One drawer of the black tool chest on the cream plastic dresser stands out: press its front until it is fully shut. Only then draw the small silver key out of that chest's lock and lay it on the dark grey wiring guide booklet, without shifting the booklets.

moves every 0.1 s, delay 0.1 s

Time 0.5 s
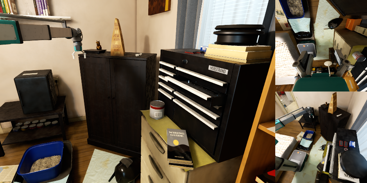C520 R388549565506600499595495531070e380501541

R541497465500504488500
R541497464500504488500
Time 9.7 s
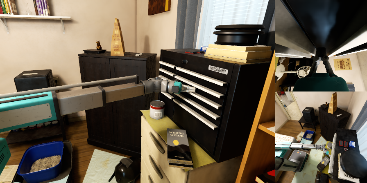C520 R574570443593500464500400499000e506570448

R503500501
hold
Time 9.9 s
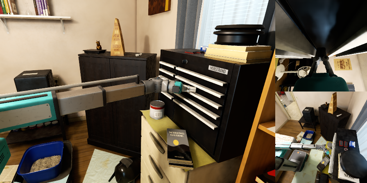C520 R574570443593500464500400499000e506570448

hold
R494500498
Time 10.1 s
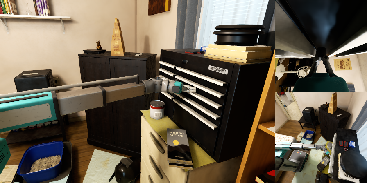C520 R574570443593500464500400499000e506570448

R483500496500500500530
R472499501500503500500
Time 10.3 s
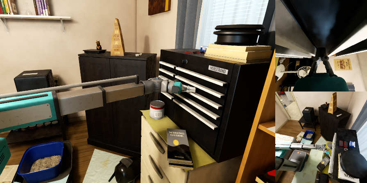C520 R571570442593500464500400499000e503570447

R468499510500506500500
R473499523500507500500
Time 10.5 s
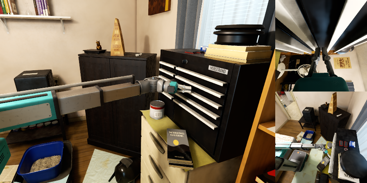C520 R564570444592500461500400499012e498570450

R480499532500506500500
R485499537499505500500
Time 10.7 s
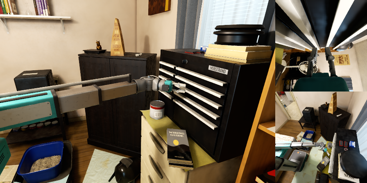C520 R559570450590500456500400499029e494570458

R488499537499504500500
R490499530500503500500
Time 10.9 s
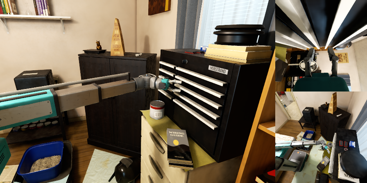C520 R556570458589499454500400500036e493570466

R493500521
R497500510500501501500
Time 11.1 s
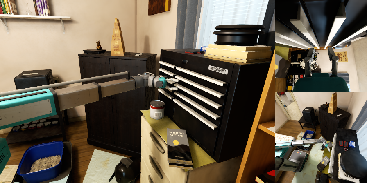C520 R555570463588500452500400500036e492570471

R499499504
hold
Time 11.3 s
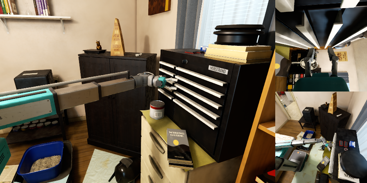C520 R555570464588500452500400500036e492570473

hold
hold
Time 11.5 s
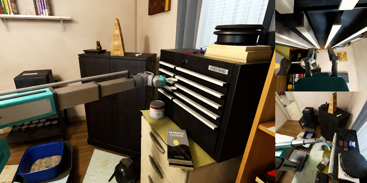C520 R554570464588500452500400500036e492569473

R500497500
R500490500e500491500
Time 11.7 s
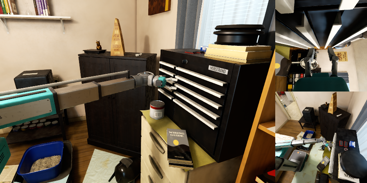C520 R554569464588500452500400500036e492569473

R500482500e500483500
R500476500e500479500
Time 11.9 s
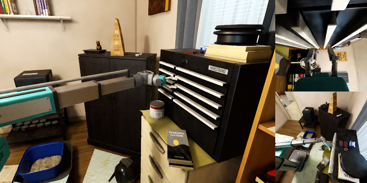C520 R554566464588500452500400500036e492566473

R500471500e500477500
R500470500e500478500
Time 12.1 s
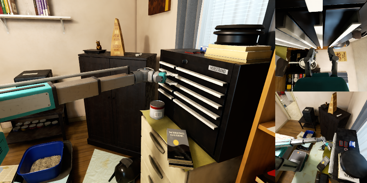C520 R554560464588499452499400501036e492560473

R500472500e500478500
R500474500e500478500
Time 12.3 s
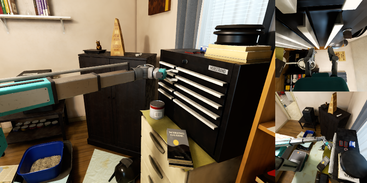C520 R554554464588498452498400501036e492555473

R500474500e500478500
R500475500e500478500
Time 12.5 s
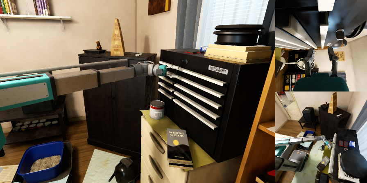C520 R555550464588498452498400501036e492550473

R500475500e500478500
R500475500e500478500
